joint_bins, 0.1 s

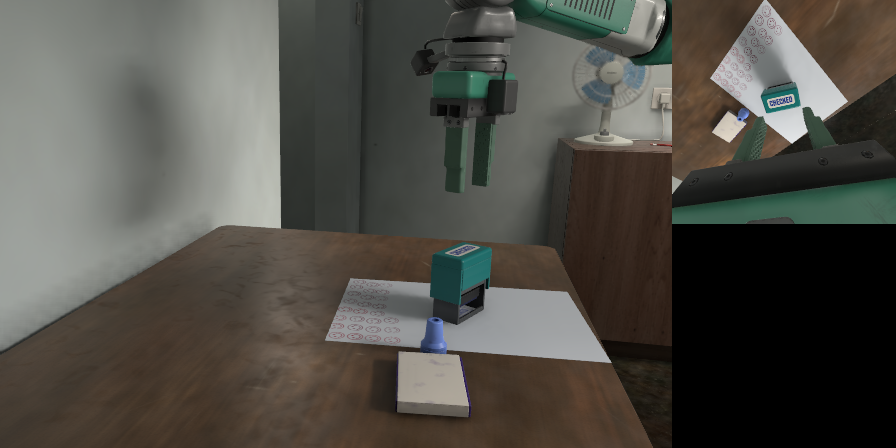R joints 62 37 -85 101 37 -102 60, 441 -19 166, 0 0 -100, -49 -87 0, 52. Torso joints 319. Camera 459 686 280, 19 -95 -24, -98 -20 1

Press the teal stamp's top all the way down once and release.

128 129 128 129 129 127 129 189 128
